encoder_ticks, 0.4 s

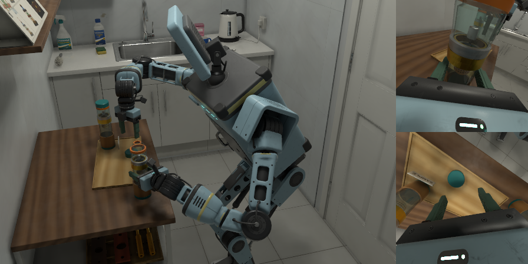R joints 131 55 -92 121 -84 91 -145, 445 -240 130, 1 1 -100, -51 86 0, 73. L joints 59 39 -40 118 -90 35 -39, 486 33 107, 29 -94 -16, -96 -29 -1, 58. Torso joints 323. Base. Camera 776 1268 939, -35 -81 -47, -91 41 -2
3537,2678,1001,3424,1095,3084,399,73,2720,2490,1592,3389,1020,2443,1600,58,323,0,0,2048

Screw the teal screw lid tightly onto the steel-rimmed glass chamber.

3478,2722,956,3438,1013,3027,377,73,2715,2487,1587,3383,1019,2442,1589,47,326,0,0,2048
